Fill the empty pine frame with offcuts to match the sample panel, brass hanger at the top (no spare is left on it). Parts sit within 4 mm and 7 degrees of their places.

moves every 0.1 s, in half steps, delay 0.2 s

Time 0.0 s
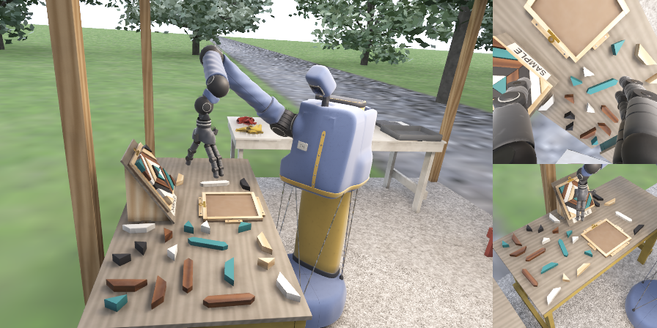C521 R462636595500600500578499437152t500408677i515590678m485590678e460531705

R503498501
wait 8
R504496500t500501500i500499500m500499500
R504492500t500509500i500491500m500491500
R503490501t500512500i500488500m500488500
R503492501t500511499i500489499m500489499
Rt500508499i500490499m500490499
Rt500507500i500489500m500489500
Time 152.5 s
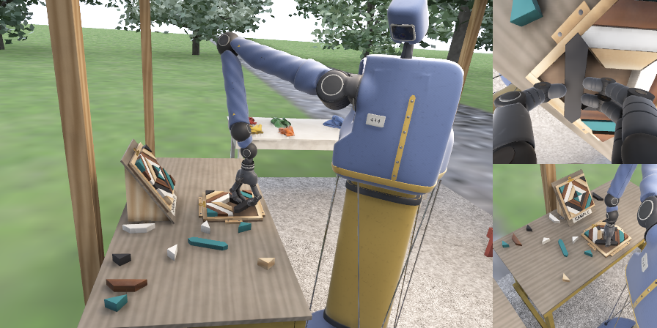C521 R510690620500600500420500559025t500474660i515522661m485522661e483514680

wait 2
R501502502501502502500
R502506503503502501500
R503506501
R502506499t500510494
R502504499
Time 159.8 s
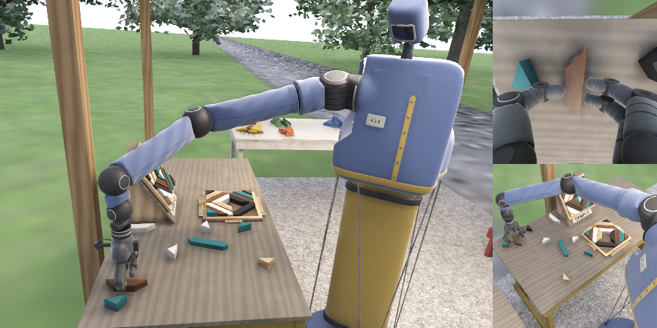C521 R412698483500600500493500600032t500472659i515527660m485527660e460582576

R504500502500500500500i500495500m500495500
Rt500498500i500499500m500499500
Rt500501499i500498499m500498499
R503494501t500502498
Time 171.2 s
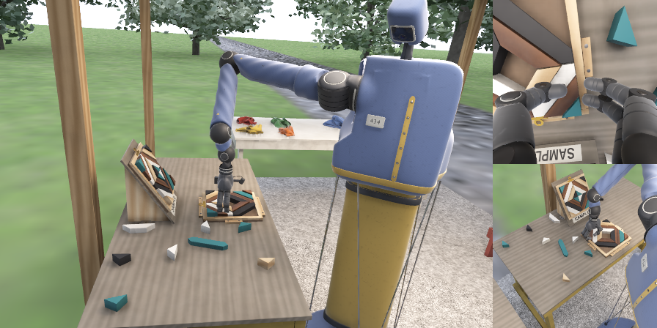C521 R485690602501600500485500401025t500476659i515523660m485523660e485536688

R456498433501584502500
R459498438499580503500
R467498450499568503500
R474498462501552502500
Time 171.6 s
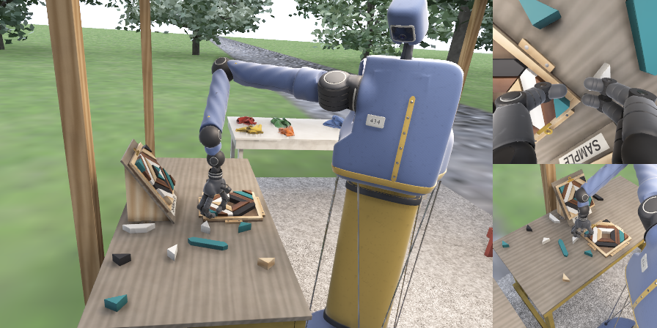C521 R475690588500600500428500430025t500476659i515523660m485523660e477543677

R483502473500534500500
R491510485500520500500
R499514494499510503500
R502510499
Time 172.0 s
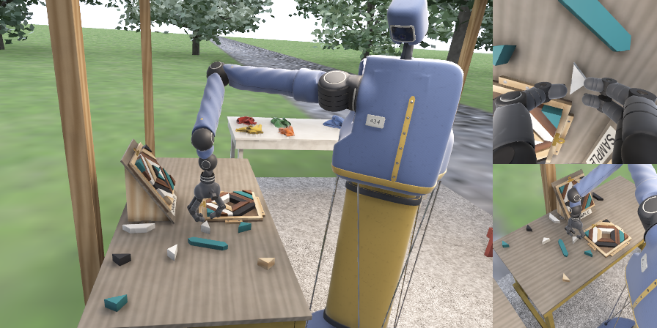C521 R468690579500600500407500464025t500476659i515523660m485523660e473548671

R503504501
R503500501500500500500
hold
R503496501
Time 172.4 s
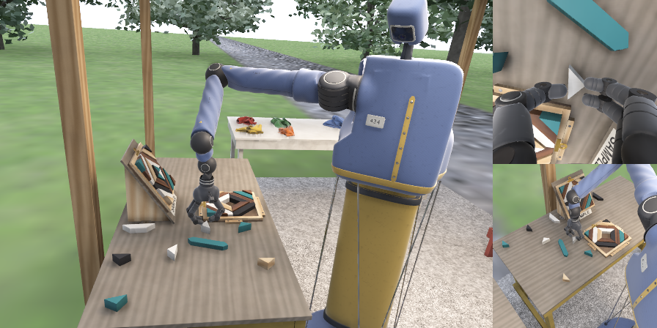C521 R468693578499600500405499468025t500476659i515523660m485523660e472549669

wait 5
R504496502
hold
hold
R503510501
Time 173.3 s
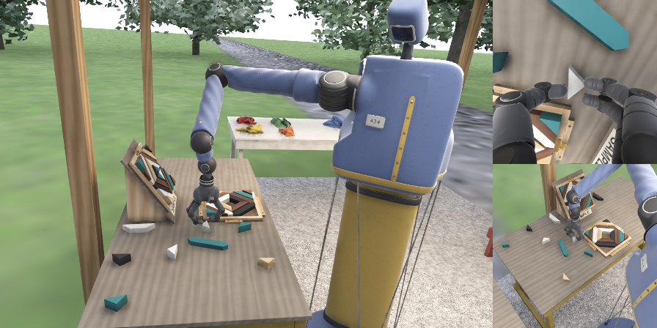C521 R468693578500600500405500469025t500476659i515523660m485523660e472549669

R502520503
R503518501
R503508501t500504500i500496500m500496500
R503502501i500495500m500495500
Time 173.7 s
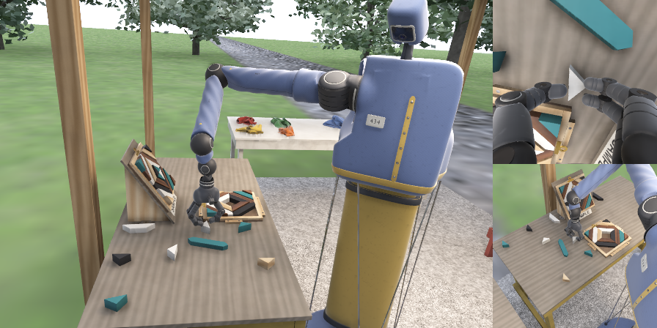C521 R468695578500600500405500469025t500476659i515523660m485523660e471550668

R503500501t500504500i500495500m500495500
Rt500503500i500495500m500495500
Rt500498500i500499500m500498500
R503492501t500501498i500497498m500499499
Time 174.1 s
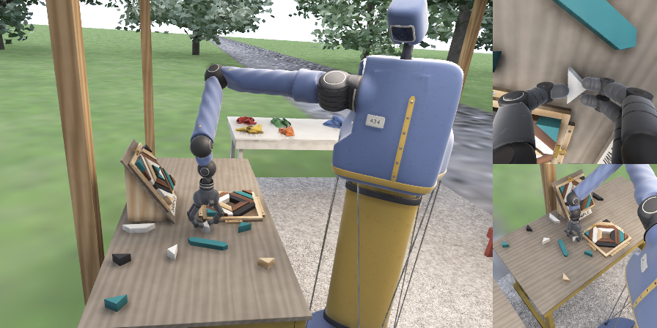C521 R468697578500600500405500469019t500479659i515520660m485520660e471550668

R504484502500498500500t500505496i500494496m500496497
R507464507t500507497i500494497m500495498
R511446514500496500500
R515438528500492500500e527474547
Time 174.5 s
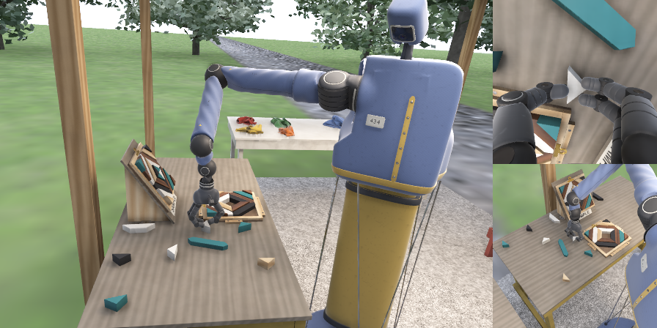C521 R468697578500600500405500468017t500479658i515519660m485517660e471550668

R523440545500486500500t500507496i500493497e537472560
R530458564500482500500t500508496i500492497m500494497
R539478582500476500500t500507496i500493497m500495497
R547492598502472499500t500508496i500492497m500494497
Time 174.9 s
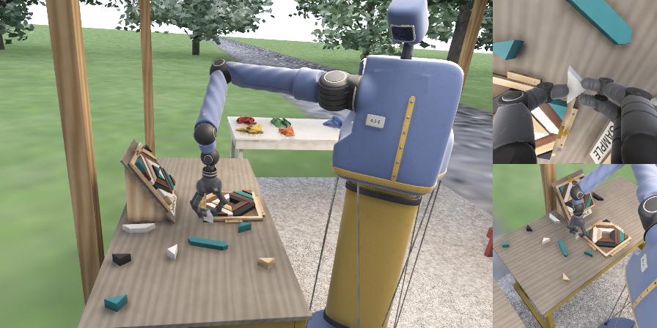C521 R471684584499600500407499462017t500479659i515519660m485517660e477544678

R553496608502468499500t500509495i500492496m500493497
R556496614500466500500e577446575
R553496613500468500500e582446576
R552496607499470498500e579450564
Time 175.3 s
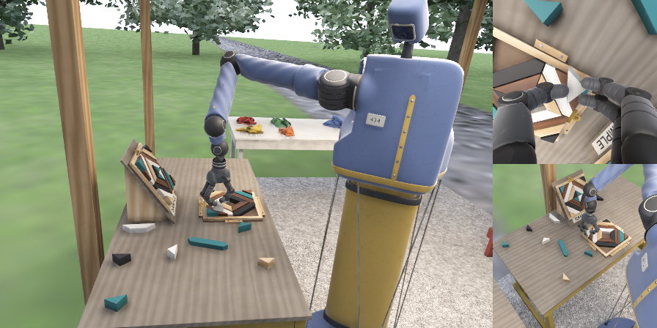C521 R480682604499600501417500444016t500479659i515519661m485517660e489534692

R547496595499472498500e569446551
R538498580500476500500e560458540
R529498562500482500500e546468528
R522500543502488499500e531484521
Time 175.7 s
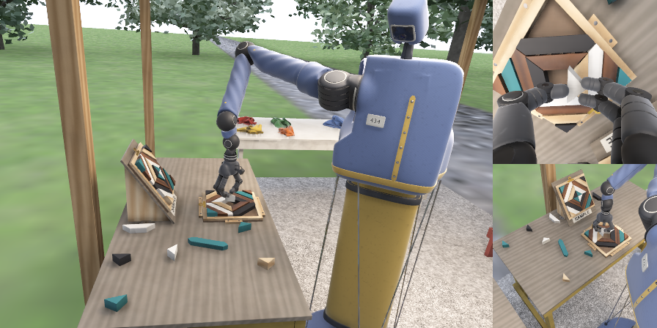C521 R489682625499600500431500428016t500479659i515519661m485517660e506522706

R514502527502492499500t500508496i500493497m500494497
R507516512t500507496i500494497m500496497
R502524503m500496498
R502522499
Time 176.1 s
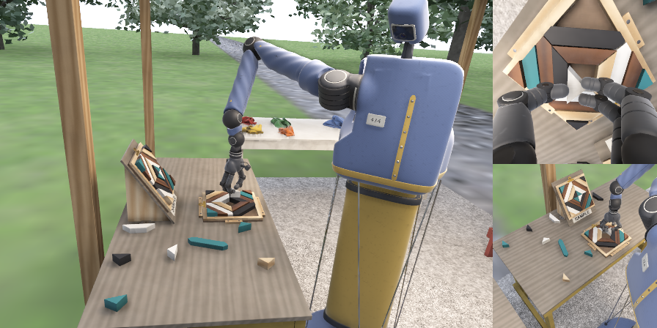C521 R495682638499600500441500420016t500479659i515519661m485517660e513518711

R501514497
hold
hold
hold
